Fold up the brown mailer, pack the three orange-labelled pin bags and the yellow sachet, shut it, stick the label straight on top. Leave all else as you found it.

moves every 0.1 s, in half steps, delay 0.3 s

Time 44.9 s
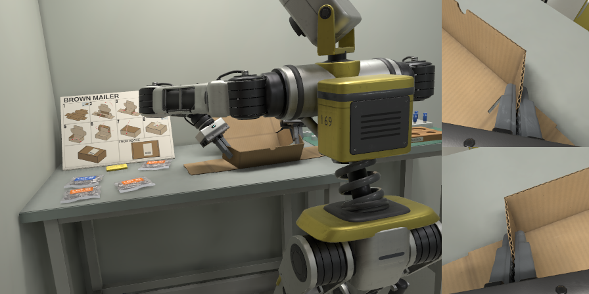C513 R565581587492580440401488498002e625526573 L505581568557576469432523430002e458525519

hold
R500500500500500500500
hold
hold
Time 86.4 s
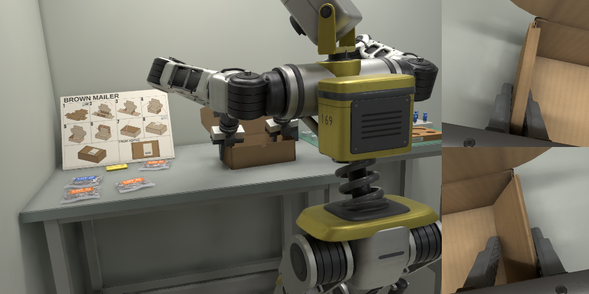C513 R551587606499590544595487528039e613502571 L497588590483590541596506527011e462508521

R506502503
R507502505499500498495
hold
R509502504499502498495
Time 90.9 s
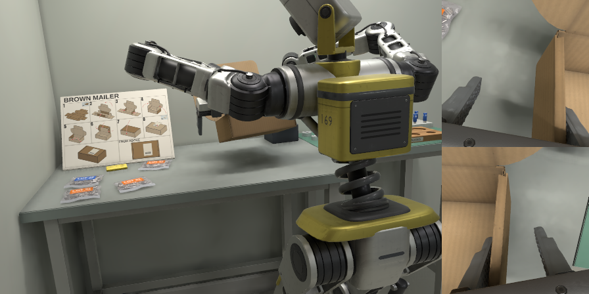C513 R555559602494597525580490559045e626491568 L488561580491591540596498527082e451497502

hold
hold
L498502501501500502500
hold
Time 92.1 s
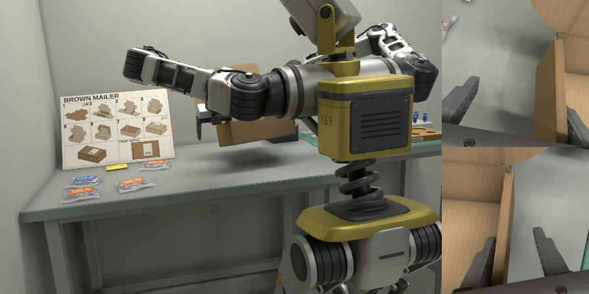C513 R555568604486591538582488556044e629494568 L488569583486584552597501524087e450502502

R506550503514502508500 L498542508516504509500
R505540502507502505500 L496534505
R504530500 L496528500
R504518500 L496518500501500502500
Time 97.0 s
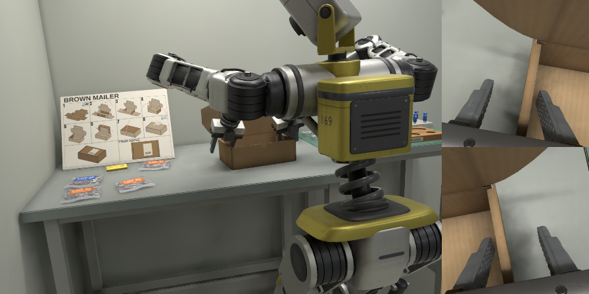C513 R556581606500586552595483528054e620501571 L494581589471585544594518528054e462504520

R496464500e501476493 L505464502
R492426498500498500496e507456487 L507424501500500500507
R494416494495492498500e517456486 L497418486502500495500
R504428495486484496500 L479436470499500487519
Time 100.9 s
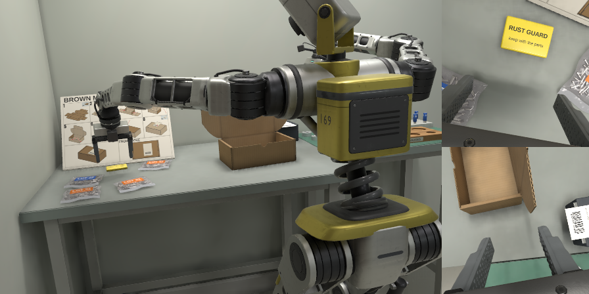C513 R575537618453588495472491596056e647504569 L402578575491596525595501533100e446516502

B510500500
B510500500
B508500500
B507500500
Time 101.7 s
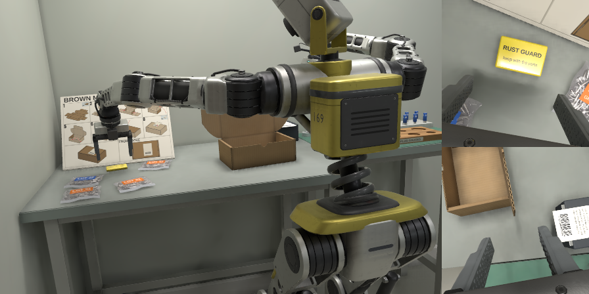C513 R573537626453588495472491596056e645504576 L400578583491596525595501533100e444516510

hold
hold
hold
hold
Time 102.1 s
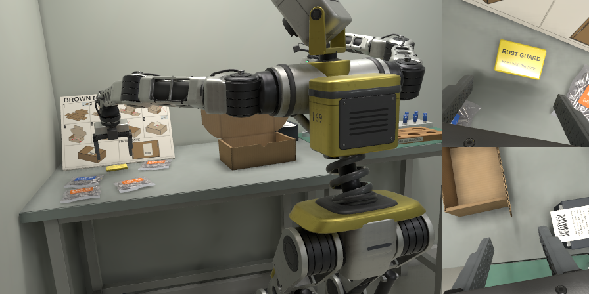C513 R573537626453588495472491596056e645504576 L400579583491596525595501533100e444516510

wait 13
L494514522514500504500
L487530543524498507500
L488538541524498507500
L492538532519500505500
L495538516511500503500
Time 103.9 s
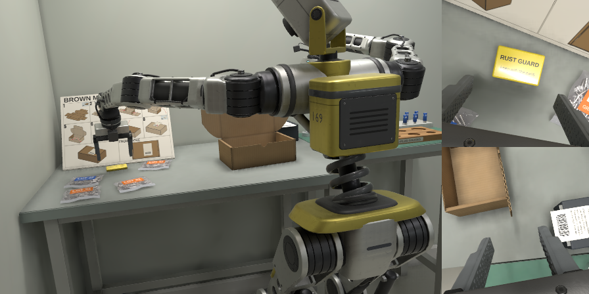C513 R573537626453588495472491596056e645504576 L398582588488594533594500533100e444518510

L498538505504500503461
L498524501
hold
hold
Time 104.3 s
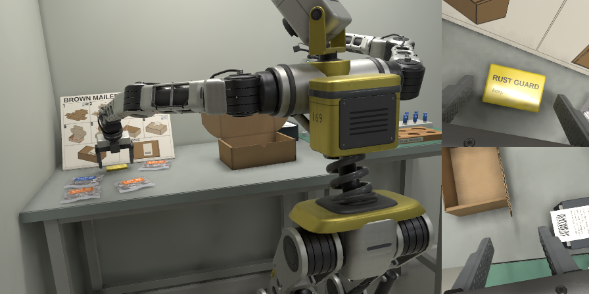C513 R573537626453588495472491596056e645504576 L397590592485590541594500533098e445524511

L500496500
L499468498
L502436499
L504410498500500500495e493452483
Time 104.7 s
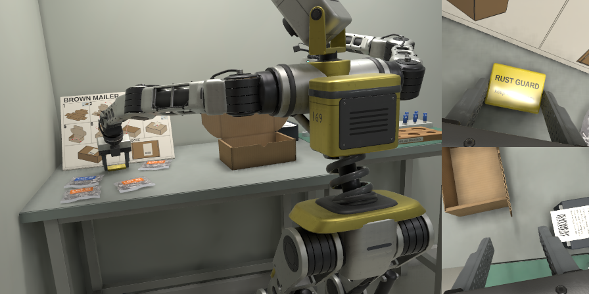C513 R573537626453588495472491596056e645504576 L397591592485590541594500533065e445524511

L512404498
L545428491499500498500
L580460483497500499500
L604478477497500499500
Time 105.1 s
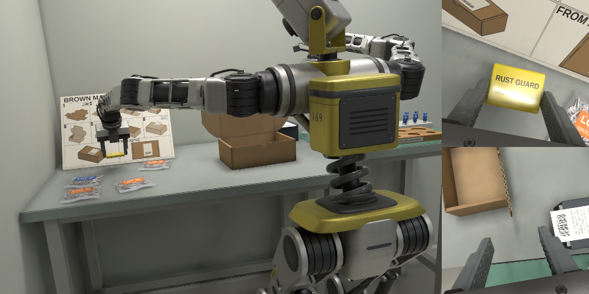C513 R573537626453588495472491596056e645503576 L398573592485590541594500533064e443515507

L621488474496500497500
L629492472496500497500e494484460
L629492472496500497500
L629492472496500497500
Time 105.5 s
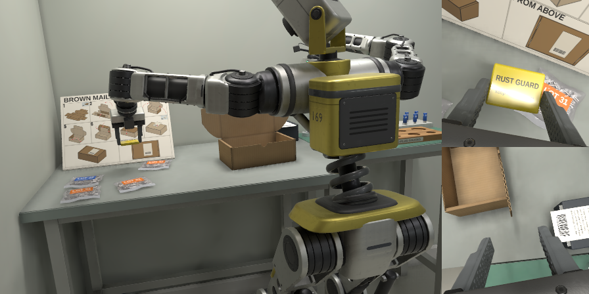C513 R573537626453588495472491596056e645503576 L420567587485591540594501534063e440511495

L629494472496500497500
L630492474496500497500
L631492476496502497500e508476523
L628494479496502497500
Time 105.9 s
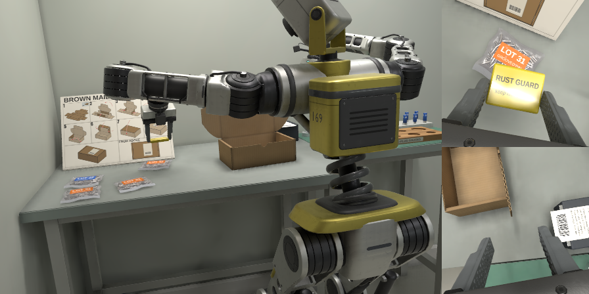C513 R573537626453588495472491596056e645504576 L448565581486591538594500534063e439508491

L625496486496500497500
L621498495
L615498505497500499500e537468580
L610500517e548468588
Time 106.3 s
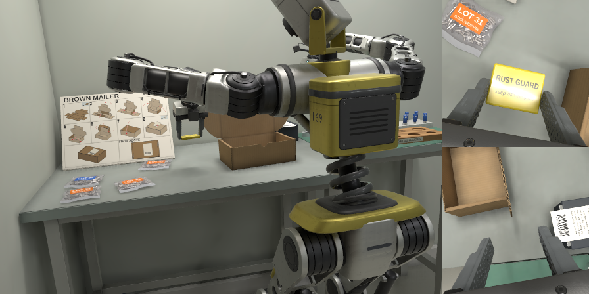C513 R573537626453588495472491596056e645504576 L476563577487592536594500534063e442503499

L607502528e559474591
L603504534499502498500e564482586
L602504535e571488582
L600504536499500498500e574492576
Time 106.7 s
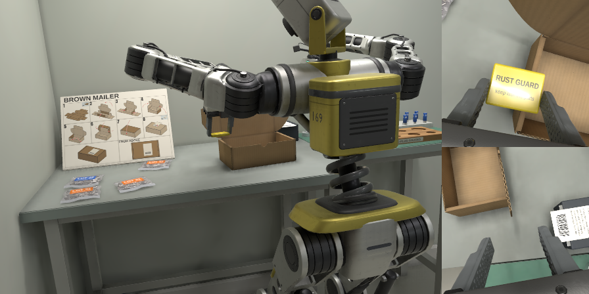C513 R573537626454588495472491596056e645504576 L500563580487593535594501534063e452497518

L601502538e580496570
L601504538e583502564
L598504537e586504556
L566502525
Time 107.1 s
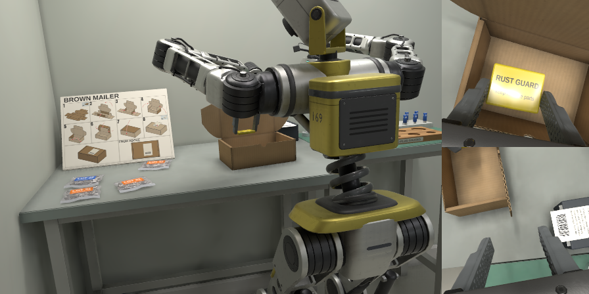C513 R573537626454588495472491596056e645504576 L523564589487593534594501534063e469495535

L524500510
hold
L497500499
L500502500
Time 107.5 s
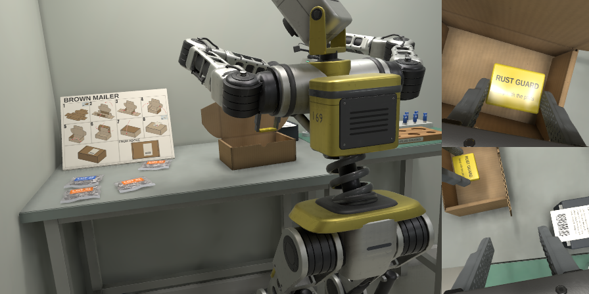C513 R573537626453588495472491596056e645504576 L537565594487593534594500534063e482495543

L500532500
L498570501
L498590501
L500588500e509542516
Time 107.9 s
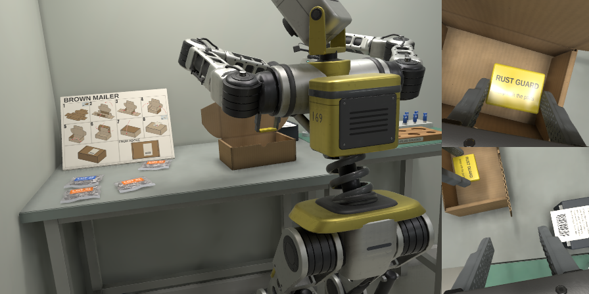C513 R573537626453588495472491596056e645504576 L537567594488593534594500534063e482497543

L500574500e511532512
L500558500500500500526
L500536500
hold
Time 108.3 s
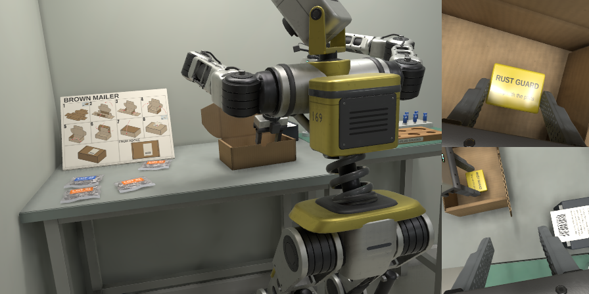C513 R573537626453588495472491596056e645504576 L537586594488593534594500534063e484506547

hold
L500496500
L500464500
L499420498
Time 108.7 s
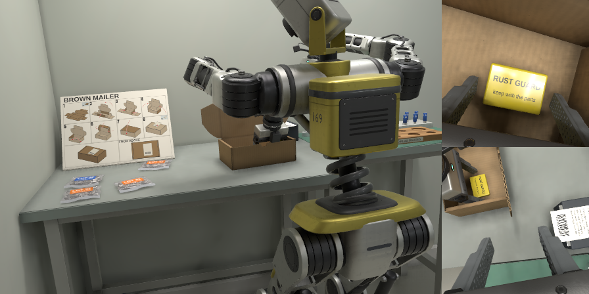C513 R573537626453588495472491596056e645504576 L537590594488593534594500533089e484509548

L491404496
L480412493e474448473
L454434482497502499500e455460463
L427454472497502499506e431474449
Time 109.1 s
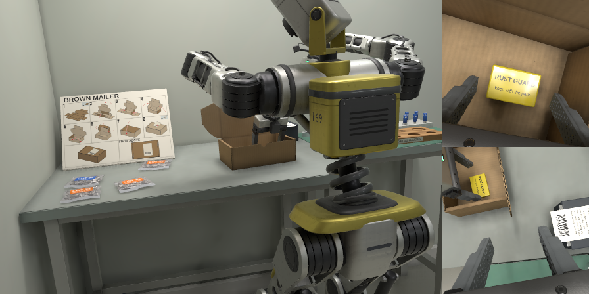C513 R573537626453588495472491596056e645504576 L536576594488593534594500534089e481502545

L403474465497502499500e414490436
L388486459496502500500e406500422
L382492456495502498500e409506411
L382492456495504498503e416512402
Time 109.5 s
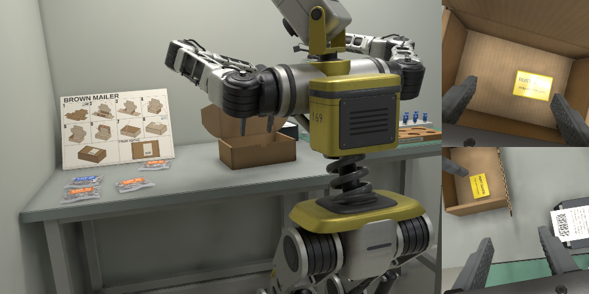C513 R573537626453588495472491596056e645504576 L521565588489594533595500532095e467495534

L383494462496504500500e431518404
L383496474495504498505e445524409
L383500491490508499500
L385504511486512499506
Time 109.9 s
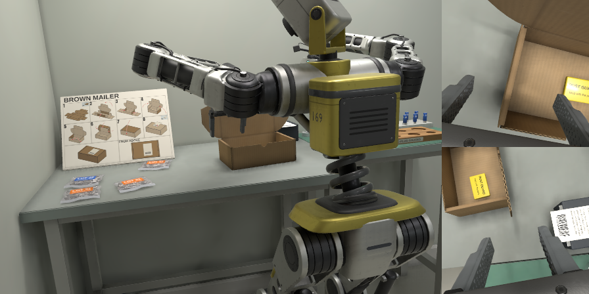C513 R573537626453588495472491596056e645504576 L495563579491595530596500529098e449498513

L387510531483514498500
L387514544483514498500
L390514549483516498500
L393512550481516499500e523506558
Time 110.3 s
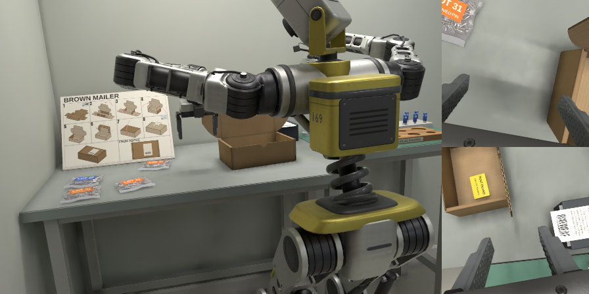C513 R573537626453588495472491596056e645504576 L469564580495598522598500522109e443504503

L404514546484516500500e530506566
L417516539487514501500
L425518534488512500500
L450544525489510501500
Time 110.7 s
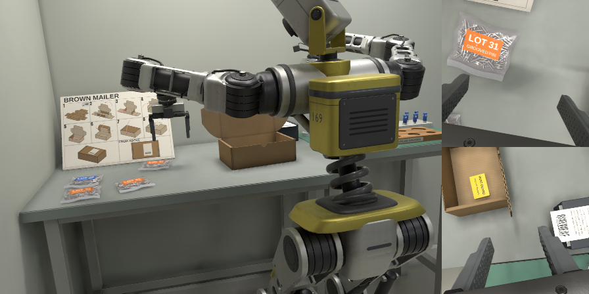C513 R573537626453588495472491596056e645504576 L446567590499600509599500510109e447506514

L474572515492506502500
L489556509496504502500
hold
L501500502
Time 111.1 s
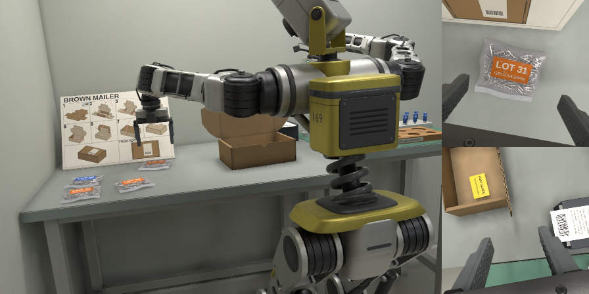C513 R573537626453588495472491596056e645504576 L434577595500600500600500503109e454514526

hold
L500504500
L498526501
L497552504
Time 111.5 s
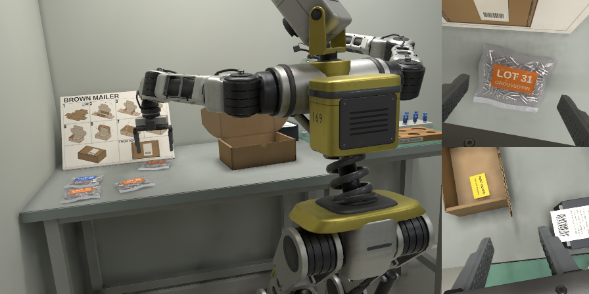C513 R573537626453588495472491596056e645504576 L434579596500600500600500502109e455515527

L499560503
L500552500500500500460
L500530500500500500460
L501510502500500500490
